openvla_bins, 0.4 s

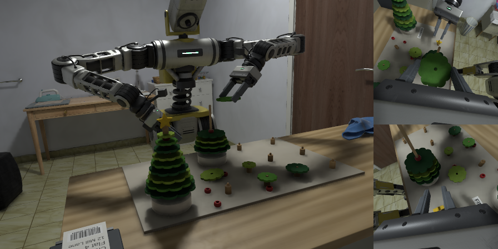R -32 39 895, 75 62 24, 11 23 -97, 29. L 147 -97 937, -61 79 -7, -36 -20 91, 74. Base. Camera 377, -6 -97 -24

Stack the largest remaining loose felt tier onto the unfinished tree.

128 128 128 128 128 128 66 123 131 129 128 128 128 168 128 128 128
